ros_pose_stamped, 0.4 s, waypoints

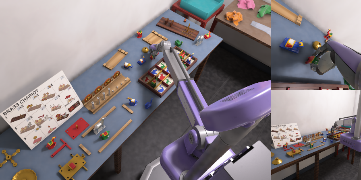R 857 -292 42, 0 -5 -100, 100 -4 0, 25, tips 15 27 122, 24 66 123, 6 67 123, -8 29 71, -16 30 62. Base. Camera -113 593 1405, 46 -35 -82, -55 -84 5
pose: {position: {x: 0.8572, y: -0.2920, z: 0.0423}, orientation: {x: 0.721, y: 0.692, z: -0.018, w: 0.019}}
gripper: {position: 0.0247}
thumb: {thumb_x: 0.0151, thumb_y: 0.0271, thumb_z: 0.1217}
index: {index_x: 0.0236, index_y: 0.0664, index_z: 0.1230}
middle: {middle_x: 0.0058, middle_y: 0.0672, middle_z: 0.1232}
ring: {ring_x: -0.0080, ring_y: 0.0286, ring_z: 0.0711}
little: {little_x: -0.0157, little_y: 0.0300, little_z: 0.0620}
base: {forward: 0.0000, left: 0.0000, turn_left: 0.000}

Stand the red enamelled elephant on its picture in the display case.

pose: {position: {x: 0.8488, y: -0.2930, z: 0.1417}, orientation: {x: 0.718, y: 0.695, z: -0.018, w: 0.019}}
gripper: {position: 0.0101}
thumb: {thumb_x: 0.0166, thumb_y: 0.0415, thumb_z: 0.1172}
index: {index_x: 0.0226, index_y: 0.0585, index_z: 0.1220}
middle: {middle_x: 0.0055, middle_y: 0.0598, middle_z: 0.1209}
ring: {ring_x: -0.0083, ring_y: 0.0286, ring_z: 0.0693}
little: {little_x: -0.0149, little_y: 0.0302, little_z: 0.0634}
base: {forward: 0.0001, left: 0.0000, turn_left: 0.000}
